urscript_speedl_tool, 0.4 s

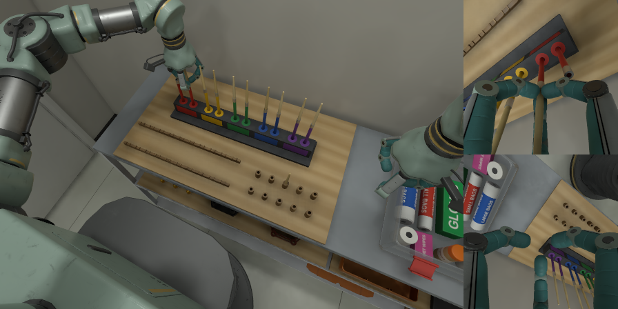R 296 474 186, 0 100 0, -94 -1 33, 29, tips 0 -23 132, 20 11 132, -19 11 132. L -158 593 566, 4 100 0, -87 4 49, 4, tips 0 10 131, 9 -5 131, -8 -5 131. Base. Camera 1565, -3 89 46, 100 4 0

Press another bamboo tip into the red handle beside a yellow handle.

speedl(in_tool([0.002, 0.001, -0.001, 0.00, 0.00, 0.00]), a=5) # right
rq_move(203) # right
set_thumb([0.000, 0.000, 0.000]) # right
set_index([0.000, 0.000, 0.000]) # right
set_middle([0.000, 0.000, 0.000]) # right
speedl(in_tool([0.001, 0.002, -0.003, 0.00, 0.00, 0.00]), a=5) # left
rq_move(255) # left
set_thumb([0.000, 0.000, 0.000]) # left
set_index([0.000, 0.000, 0.000]) # left
set_middle([0.000, 0.000, 0.000]) # left
set_base([0.000, 0.000, 0.000])
